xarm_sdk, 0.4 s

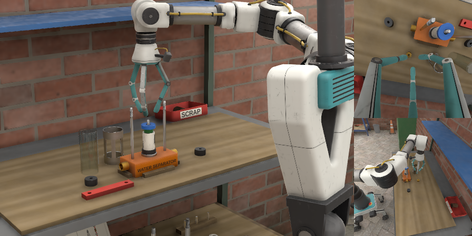R 671 -189 154, -1 1 -100, 50 87 0, 38, tips 0 -26 200, 22 12 200, -22 12 200. Base. Camera -491 1066 637, 61 -74 -29, -77 -64 -1
arm.set_servo_cartesian([671.3, -189.1, 154.1, 179.9, -0.6, 150.2])
arm.set_gripper_position(184)
arm.move_thumb(0.0, -25.5, 200.0)
arm.move_index(22.2, 12.4, 199.7)
arm.move_middle(-21.8, 12.4, 199.8)
base.move(0.0, 0.0, 0.0)

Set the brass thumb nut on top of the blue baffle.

arm.set_servo_cartesian([690.1, -209.8, 70.4, 179.8, -0.2, 182.8])
arm.set_gripper_position(186)
arm.move_thumb(0.0, -25.8, 200.0)
arm.move_index(22.7, 12.3, 199.8)
arm.move_middle(-22.1, 12.4, 199.9)
base.move(0.1, -0.1, 0.0)
